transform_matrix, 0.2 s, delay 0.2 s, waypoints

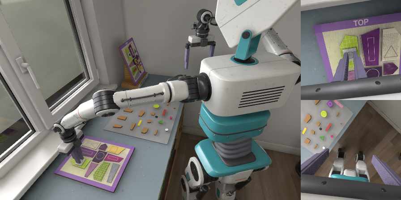R 370 40 1151, 0 0 -100, 0 -100 0, 128. L 146 769 799, 0 0 -100, 88 -48 0, 14. Base. Camera -491 485 1590, 80 -14 -59, -21 -98 -4
right matrix: 1.000 -0.001 0.001 0.370 -0.001 -1.000 0.002 0.040 0.001 -0.002 -1.000 1.151; gripper: 0.128
left matrix: 0.483 0.876 0.000 0.146 0.876 -0.483 0.001 0.769 0.001 0.000 -1.000 0.799; gripper: 0.014
base: 0.000 0.000 0.000

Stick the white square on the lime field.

left matrix: 0.490 0.871 0.006 0.146 0.871 -0.490 -0.006 0.769 -0.003 0.008 -1.000 0.799; gripper: 0.000
